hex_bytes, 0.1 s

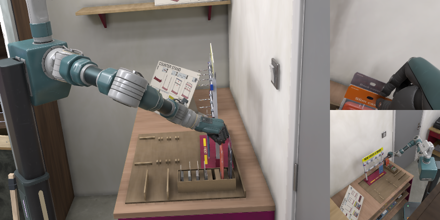R 163 694 1416, 34 92 17, 94 -32 -15, 0, tips 15 39 124, 17 51 125, 6 44 72, -10 40 64, -21 39 58. Base. Camera 903, -3 36 93, 100 8 0

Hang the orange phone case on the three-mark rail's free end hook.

81B82578C8397FC80CFFF8008008008008008008008017E38007FF7F18078017E9800800800
